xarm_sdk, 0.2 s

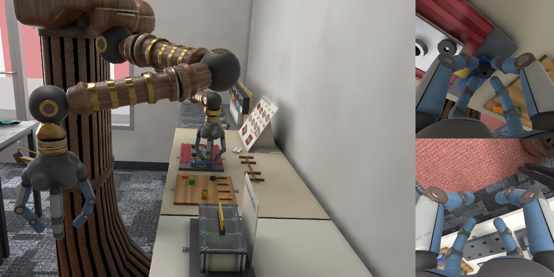R 48 -721 198, 0 0 -100, 94 34 0, 60, tips 0 -40 179, 40 0 179, 0 40 179, -40 0 179. L 441 148 60, -1 -1 -100, 99 -14 -1, 38, tips 0 29 179, 29 0 179, 0 -29 179, -29 0 179. Base. Camera 349 -1459 644, 5 96 -29, 100 -3 5
right.set_servo_cartesian([47.7, -720.8, 198.1, 179.9, 0.0, 110.1])
right.set_gripper_position(260)
right.move_thumb(0.0, -39.8, 178.7)
right.move_index(39.6, 0.0, 178.8)
right.move_middle(0.0, 39.6, 178.8)
right.move_ring(-39.7, 0.0, 178.8)
left.set_servo_cartesian([441.1, 148.1, 60.2, -179.5, 0.8, 82.1])
left.set_gripper_position(166)
left.move_thumb(0.0, 29.0, 179.3)
left.move_index(28.9, 0.3, 179.0)
left.move_middle(0.2, -28.7, 178.9)
left.move_ring(-28.8, -0.1, 179.1)
base.move(0.0, 0.0, 0.0)

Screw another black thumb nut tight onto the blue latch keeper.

right.set_servo_cartesian([47.6, -720.9, 198.2, 179.9, 0.0, 110.1])
right.move_thumb(0.0, -39.4, 179.0)
right.move_index(39.6, 0.0, 179.4)
right.move_middle(0.0, 39.6, 179.4)
right.move_ring(-39.6, 0.0, 179.4)
left.set_servo_cartesian([440.7, 147.9, 60.3, -179.7, 0.2, 108.6])
left.set_gripper_position(165)
left.move_thumb(0.0, 28.5, 178.8)
left.move_index(29.1, 0.3, 179.4)
left.move_middle(0.3, -28.6, 178.9)
left.move_ring(-28.1, -0.4, 178.3)
base.move(-0.1, 0.0, 0.0)
